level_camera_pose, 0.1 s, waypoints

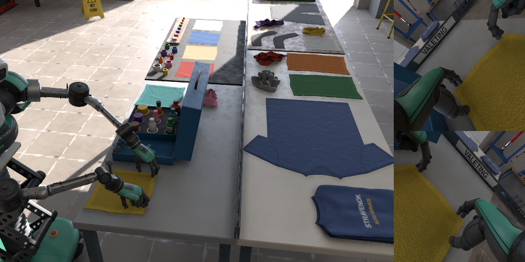R -259 1166 1099, -1 100 0, 99 1 17, 55, tips 15 12 124, 24 82 125, 6 82 125, -10 40 66, -21 39 59. L -233 1168 1306, -1 100 1, -92 -1 40, 56, tips 15 -12 125, 23 -83 126, 6 -82 125, -10 -40 66, -21 -39 60. Base. Camera 2002, 0 58 81, 100 0 0
R435791525499600500599501517055t500500500i500500500m500500500r500500500l500500500 L442792577499600501408499540056t500500500i500500500m500500500r500500500l500500500 B500500500

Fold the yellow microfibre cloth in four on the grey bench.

R435793525l500501499 L442794577499600501408499540055m500500501r500500499l500500499 B499500500
